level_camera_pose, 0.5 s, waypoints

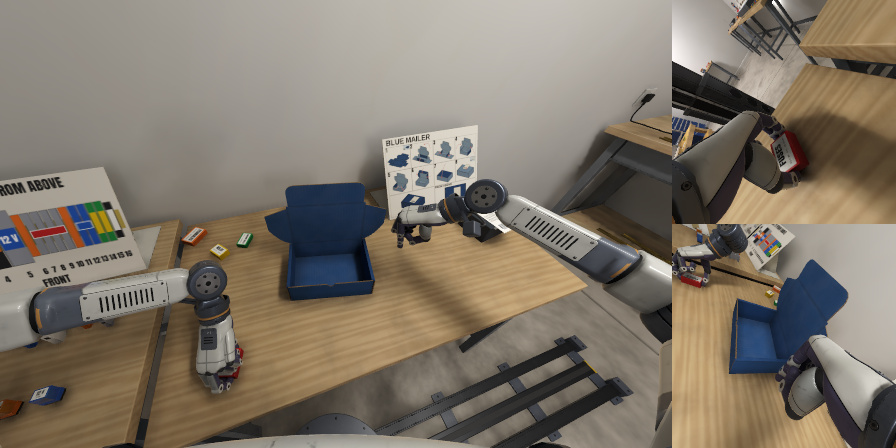R 175 461 386, -19 98 -6, -89 -14 42, 0, tips 21 44 80, 18 47 124, 6 43 74, -10 40 66, -22 39 60. L -248 600 141, 16 99 0, -1 0 100, 53, tips 16 -13 124, 23 -81 125, 6 -81 126, -10 -40 61, -21 -40 55. Base. Head 0 45. Camera 616, 0 71 71, 100 0 0
R544615346481598494411486542000t500500500i500500500m500500500r500500500l500500500 L438650285516599500499500600053t500500500i500500500m500500500r500500500l500500500 B500500500 E500500

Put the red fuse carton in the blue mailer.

L438644286516599500499500600038t500480497i499509499m500514497r500499496l500499497
